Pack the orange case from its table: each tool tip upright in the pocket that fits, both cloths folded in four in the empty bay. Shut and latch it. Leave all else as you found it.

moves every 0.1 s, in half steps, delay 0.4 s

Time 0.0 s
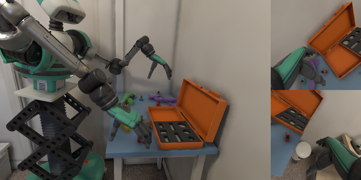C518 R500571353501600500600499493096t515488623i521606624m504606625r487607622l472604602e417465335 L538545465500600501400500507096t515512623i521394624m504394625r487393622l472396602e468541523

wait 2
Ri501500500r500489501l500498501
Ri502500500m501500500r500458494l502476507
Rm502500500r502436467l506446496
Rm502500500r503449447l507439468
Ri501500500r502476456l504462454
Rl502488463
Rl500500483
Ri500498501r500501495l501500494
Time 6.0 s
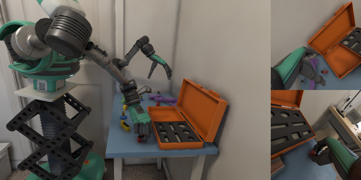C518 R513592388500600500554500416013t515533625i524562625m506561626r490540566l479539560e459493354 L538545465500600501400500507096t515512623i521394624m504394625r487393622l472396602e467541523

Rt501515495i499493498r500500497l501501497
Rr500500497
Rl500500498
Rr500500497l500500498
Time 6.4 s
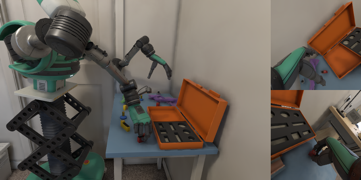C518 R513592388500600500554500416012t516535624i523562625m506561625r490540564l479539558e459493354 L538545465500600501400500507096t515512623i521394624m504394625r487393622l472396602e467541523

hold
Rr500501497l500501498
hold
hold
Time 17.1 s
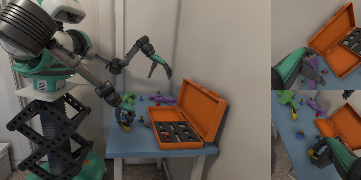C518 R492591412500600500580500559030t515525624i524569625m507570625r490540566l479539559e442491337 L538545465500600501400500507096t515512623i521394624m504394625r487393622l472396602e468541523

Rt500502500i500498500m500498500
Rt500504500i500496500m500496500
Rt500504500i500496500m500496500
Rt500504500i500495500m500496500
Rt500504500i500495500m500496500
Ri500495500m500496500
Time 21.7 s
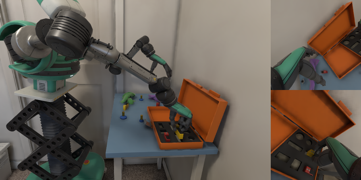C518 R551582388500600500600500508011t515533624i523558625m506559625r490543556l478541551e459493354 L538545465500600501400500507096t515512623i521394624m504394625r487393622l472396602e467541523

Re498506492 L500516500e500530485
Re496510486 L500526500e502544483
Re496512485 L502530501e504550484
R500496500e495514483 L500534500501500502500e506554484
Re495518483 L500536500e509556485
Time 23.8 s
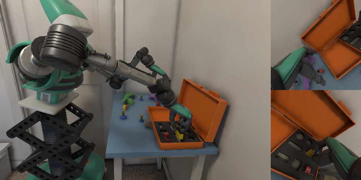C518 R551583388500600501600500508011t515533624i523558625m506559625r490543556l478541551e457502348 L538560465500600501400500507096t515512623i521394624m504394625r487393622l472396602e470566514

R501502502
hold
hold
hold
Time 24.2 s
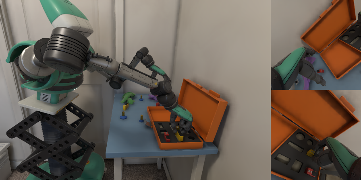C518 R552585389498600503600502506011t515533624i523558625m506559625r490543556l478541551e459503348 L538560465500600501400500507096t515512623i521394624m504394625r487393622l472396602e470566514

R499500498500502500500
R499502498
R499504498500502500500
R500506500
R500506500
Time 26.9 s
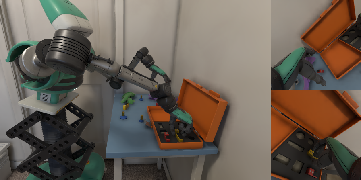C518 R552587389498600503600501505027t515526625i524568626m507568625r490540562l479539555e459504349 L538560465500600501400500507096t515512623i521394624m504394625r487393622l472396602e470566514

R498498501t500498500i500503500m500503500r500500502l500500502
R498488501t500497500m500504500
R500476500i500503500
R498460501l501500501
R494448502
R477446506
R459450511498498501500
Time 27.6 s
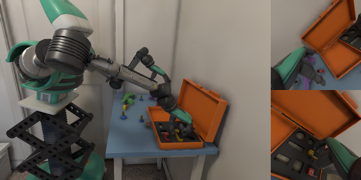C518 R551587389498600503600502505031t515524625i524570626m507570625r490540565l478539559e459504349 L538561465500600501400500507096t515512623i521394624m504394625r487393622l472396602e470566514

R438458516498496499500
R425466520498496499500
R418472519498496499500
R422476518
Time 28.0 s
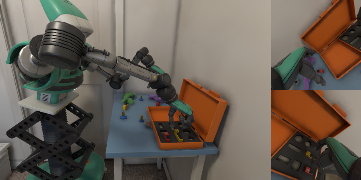C518 R549577389499600504600501505034t515523624i524571626m507572625r490540566l479539559e456500347 L538561465500600501400500507096t515512623i521394624m504394625r487393622l472396602e470566514

R442482515498498501500
R463490510498498501500
R481496505
hold
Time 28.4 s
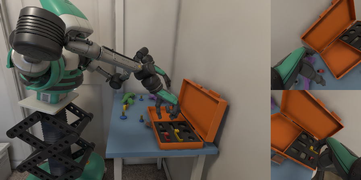C518 R535569393500600502600499507034t515523624i524571626m507572625r490540566l479539559e446494340 L538560465500600501400500507096t515512623i521394624m504394625r487393622l472396602e470566514

hold
hold
R500498500
R500496492500502500500
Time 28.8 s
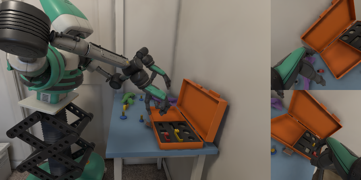C518 R526567395501600500600499508034t515523624i524571626m507572625r490540566l479539559e441492337 L538560465500600501400500507096t515512623i521394624m504394625r487393622l472396602e470566514

R501494479498506501500
R499492465498510499500
R497490449497514497500
R494488437499520496500e464498481
R491486426499524498500e459498480
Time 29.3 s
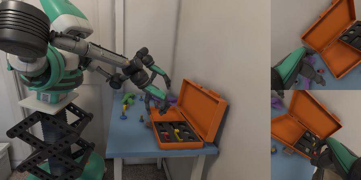C518 R526566395501600500600499508034t515523624i524571626m507572625r490540566l479539559e441492337 L538560465500600501400500507096t515512623i521394624m504394625r487393622l472396602e470566514

R487486419499526498500e452504475
R481488414501530498500e448508474
R475492413503532497500e443514474
R469494415505534497500e441522474
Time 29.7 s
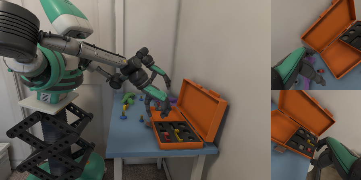C518 R525564384502600499600498497034t515523624i524571626m507572625r490540566l479539559e435493334 L538561465500600501400500507096t515512623i521394624m504394625r487393622l472396602e470566514

R465500420510534497500e440532475
R463508431512534499500e442538476
R464516443514532498500e449550478
R466524457515528500500e456560481
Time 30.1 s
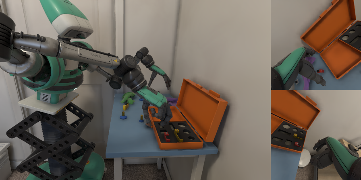C518 R521562366504600500597496476034t515523624i524571626m507572625r490540566l479539559e424495328 L538560465500600501400500507096t515512623i521394624m504394625r487393622l472396602e469566514

R470534473515522502500e467568486
R479540489516514504500e477572492
R486544508516508504500e490574494
R494546531516502504500e502578499 Le500498500
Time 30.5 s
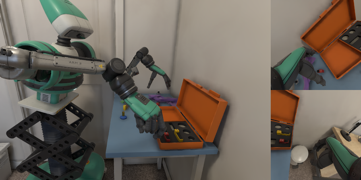C518 R514564351508599508588497452034t515523624i524571626m507572625r490540566l479539559e411504323 L538560465500600501400500507096t515512623i521394624m504394625r487393622l472396602e470566514

R502544553516496504500e516580504
R512534577514490505500e536578509
R516530593512484505500e550570516
R520518606509480502500e557562520
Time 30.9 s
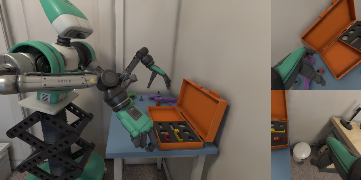C518 R509572349507598520582506443034t515523624i524571626m507572625r490540566l479539559e406520320 L538560465500600501400500507096t515512623i521394624m504394625r487393622l472396602e469566514

R520508615506476500500e565550526
R517500622502474499500e574538530
R515492620498472499500e577524532
R512488617493470498500e577514534
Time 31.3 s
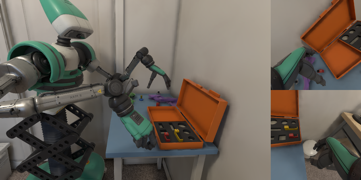C518 R511580365502595530585514449034t515523624i524571626m507572625r490540566l479539559e413537322 L538561465500600501400500507096t515512623i521394624m504394625r487393622l472396602e470566514

R507482612491470496500e576504536
R500480603488470495500e572494537
R497482592486472493500e567486534
R494482580485474491500e559482534
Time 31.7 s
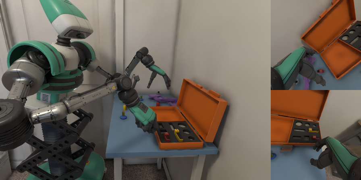C518 R515581390496595531593515467034t515523624i524571626m507572625r490540566l479539559e428545329 L538560465500600501400500507096t515512623i521394624m504394625r487393622l472396602e469566514

R494482570483478492500e552478534
R493482560483480492500e547472531
R492486548486482493500e540474527
R491490537486486493500e531478523
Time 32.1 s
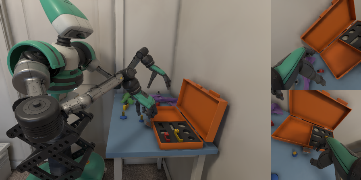C518 R515577412493598521599510487034t515523624i524571626m507572625r490540566l479539559e444544337 L538560465500600501400500507096t515512623i521394624m504394625r487393622l472396602e470566514

R493490529488488495500e524480521
R495492522491492496500e519484516
R497498513495494497500e511492510 L498500501
R500498506e505494505
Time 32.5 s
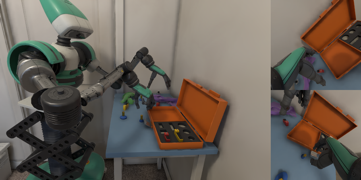C518 R514574425497600508600503501034t515523624i524571626m507572625r490540566l479539559e455539343 L538561465500600501400500507096t515512623i521394624m504394625r487393622l472396602e470566514

hold
R498498501500500500500
hold
hold
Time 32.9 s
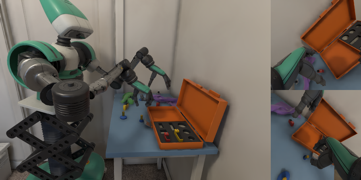C518 R513573429500600500600500508034t515523624i524571626m507572625r490540566l479539559e459536347 L538561465500600501400500507096t515512623i521394624m504394625r487393622l472396602e470566514

R500508500500502500500t500502500i500499500
R500518500500504500500t500507499i500497499m500497499r500500499l500500499
R500530500500508500500t500501500i500498500m500498500r500500501l500500501
R498538501499510498500
R498542501498510499500r500500501l500500501
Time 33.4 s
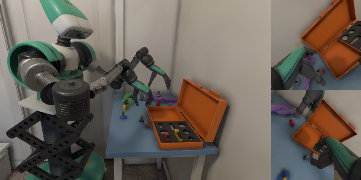C518 R513572430500600500600500508034t515523624i524571626m507572625r490540566l479539559e459535347 L538560465500600501400500507096t515512623i521394624m504394625r487393622l472396602e470566514

R498542501498510501500
R500538500500508500500
R500532500
R498524501
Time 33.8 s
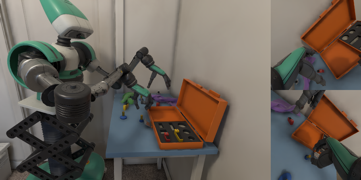C518 R513578430500600500600500503029t515525624i524569625m507570625r490540566l479539560e459538348 L538560465500600501400500507096t515512623i521394624m504394625r487393622l472396602e470566514

R498518501
R500510500
hold
hold
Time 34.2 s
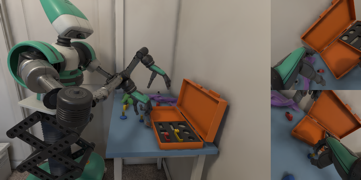C518 R513587430500600500600500498030t515524624i524569626m507570625r490540566l479539560e459542349 L538560465500600501400500507096t515512623i521394624m504394625r487393622l472396602e470566514

hold
Rt500506500i500494500m500495500
hold
Ri500494500m500495500
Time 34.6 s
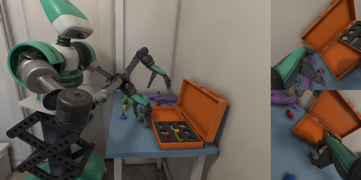C518 R513589430500600500600500498030t515524624i524569626m507570625r490540566l479539560e458543349 L538560465500600501400500507096t515512623i521394624m504394625r487393622l472396602e470566514

Rt500505500i500494500m500495500
Rt500504500i500494500m500495500
Rt500505500i500494500m500495500
Rt500505500i500494500m500495500
Rt500505500i500494500m500495500
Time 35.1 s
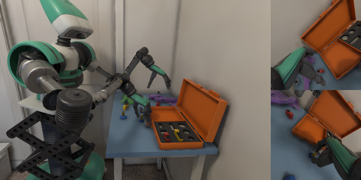C518 R513589430500600500600500498019t515530625i524563626m507564625r490540566l479539560e458543349 L538560465500600501400500507096t515512623i521394624m504394625r487393622l472396602e470566514

Rt500501500m500499500
Rt500506498i499497498m499498498r500500499l500500499
Rt501510496i499497497m499496497r500500497l500500497
Rt501509497i499498498m500497498l501500497
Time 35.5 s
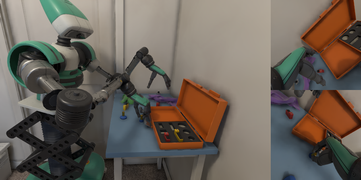C518 R513589430500600500600500498008t515534625i524556626m507559626r490540566l479539560e458543349 L538560465500600501400500507096t515512623i521394624m504394625r487393622l472396602e470566514

Rt501509498i499496499m500495499r500500497
Rt501507498r500500497l501501497
hold
Rm500495498r500500497
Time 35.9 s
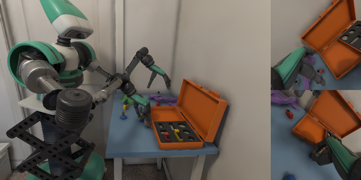C518 R513589430500600500600500498005t515536624i524554625m506558625r490540565l479539558e458543349 L538560465500600501400500507096t515512623i521394624m504394625r487393622l472396602e470566514

Rm500496498r500500497l500500498
R500494500
R498484501
R498470501t500508498r499501498l500501498e506482498
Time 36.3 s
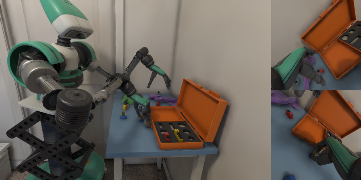C518 R513589430500600500600500498005t515536624i524554626m506558626r491540561l479540555e458543349 L538560465500600501400500507096t515512623i521394624m504394625r487393622l472396602e470566514

R500454500
R505448495
R513450488
R529460476r500502499
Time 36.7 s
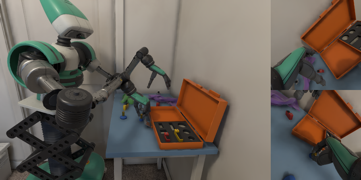C518 R513587430500600500600500498004t515536624i524554626m506557625r491540559l479540553e458543349 L538560465500600501400500507096t515512623i521394624m504394625r487393622l472396602e470566514

R544476464
R558488452
R564494446
R566496443e491486488
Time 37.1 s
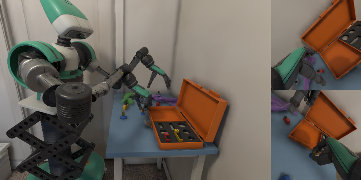C518 R515577428500600500600500498004t515536624i524554626m506558625r490541557l479541552e459538348 L538560465500600501400500507096t515512623i521394624m504394625r487393622l472396602e470566514

R566496443t501509497i499496498m500495498
R566494443t501510496i499495498l500501499
R566498443t501511496m499494497r500501499
R568496445m499494497
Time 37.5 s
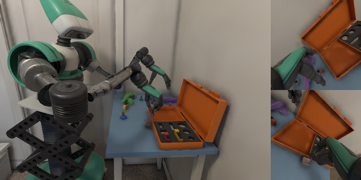C518 R527575418500600500600500498004t515537624i524554626m506558625r490542557l479541552e458536346 L538560465500600501400500507096t515512623i521394624m504394625r487393622l472396602e470566514

R566496445
R566496445
R566496443
R562498446e517490516
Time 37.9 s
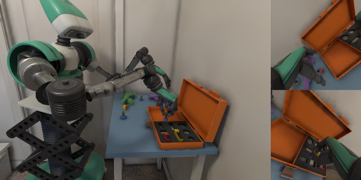C518 R542574405500600500600500498003t515537624i524554625m506557625r490543556l478542551e457534345 L538560465500600501400500507096t515512623i521394624m504394625r487393622l472396602e469566514

R556502452
R544508464
R527516478
R512522491
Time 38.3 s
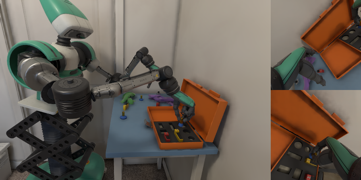C518 R556573393500600500600500498003t515537624i524553625m506557625r490543556l478542551e459534347 L538560465500600501400500507096t515512623i521394624m504394625r487393622l472396602e469566514

R503526497t500508498i499496499m500495498
R500524500t500506498i499497499m500496498
R498518501
R498508501t500507498
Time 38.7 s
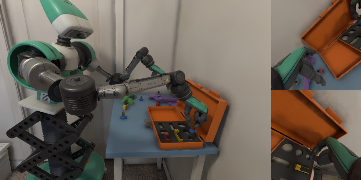C518 R565576386500600500600500498003t515537624i524553625m506557625r490543556l478542551e463533351 L538560465500600501400500507096t515512623i521394624m504394625r487393622l472396602e469566514

R500502500
R500500500
hold
hold
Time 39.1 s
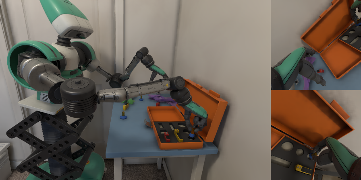C518 R565581386500600500600500498004t515536624i523553625m506557625r490543556l478542551e462535351 L538560465500600501400500507096t515512623i521394624m504394625r487393622l472396602e469566514

R500500500502500501500
R500500500503500503500
R500502500508500506500
R501502498510500508500
R501504498510500508500
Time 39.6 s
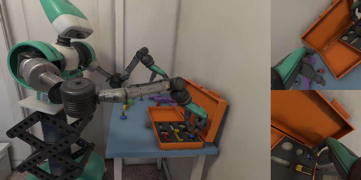C518 R565581386500600500600500498004t515536624i523553625m506557625r490543556l478542551e462535351 L538560465500600501400500507096t515512623i521394624m504394625r487393622l472396602e469566514

R501504498510500508500
R501504498508500506500
R499502498505500505500
hold
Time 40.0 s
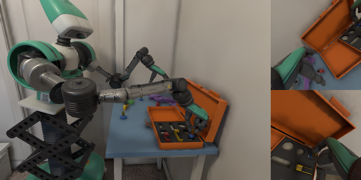C518 R565581386496600505600504498004t515536624i523553625m506557625r490543556l478542551e463536353 L538560465500600501400500507096t515512623i521394624m504394625r487393622l472396602e469566514

hold
hold
R501500498
R501502498
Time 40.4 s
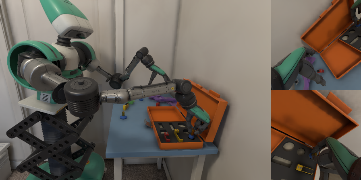C518 R565582386491599511600509499004t515536624i523553625m506557625r490543556l478542551e464536354 L538560465500600501400500507096t515512623i521394624m504394625r487393622l472396602e469566514

R501502498
hold
hold
hold
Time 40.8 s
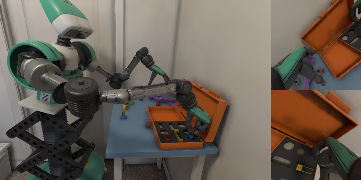C518 R565582386491599511600509499004t515536624i523553625m506557625r490543556l478542551e464536354 L538560465500600501400500507096t515512623i521394624m504394625r487393622l472396602e469566514

hold
R499500498
R499502498
R498504499
R498506501
R500506500
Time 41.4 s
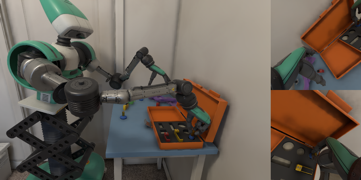C518 R565583385491599511600509499004t515536624i523553625m506557625r490543556l478542551e464536354 L538560465500600501400500507096t515512623i521394624m504394625r487393622l472396602e469566514

R500506500
R500506500
R500506500
R500506500
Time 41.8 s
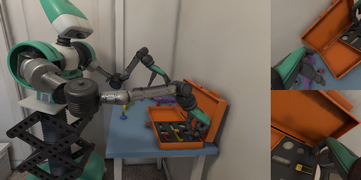C518 R565584385491599511600509499004t515536624i523553625m506557625r490543556l478542551e464537354 L538560465500600501400500507096t515512623i521394624m504394625r487393622l472396602e469566514

hold
R498502501
hold
hold
